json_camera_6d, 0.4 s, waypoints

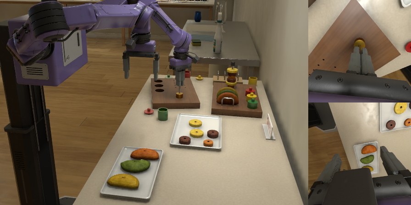R -46 -96 1231, 0 92 39, 99 7 -15, 94. L 122 -92 1636, 0 92 38, -80 23 -55, 6. Base. Camera 649, 1 -92 -39
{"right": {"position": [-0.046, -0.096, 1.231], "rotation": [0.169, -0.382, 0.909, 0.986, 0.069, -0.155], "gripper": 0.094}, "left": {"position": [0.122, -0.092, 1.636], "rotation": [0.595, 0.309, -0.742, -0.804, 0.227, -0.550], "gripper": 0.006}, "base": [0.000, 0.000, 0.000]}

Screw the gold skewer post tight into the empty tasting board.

{"right": {"position": [-0.045, -0.096, 1.230], "rotation": [0.169, -0.382, 0.909, 0.986, 0.069, -0.155], "gripper": 0.094}, "left": {"position": [0.122, -0.091, 1.635], "rotation": [0.632, 0.298, -0.716, -0.775, 0.241, -0.584], "gripper": 0.021}, "base": [0.000, 0.000, 0.000]}
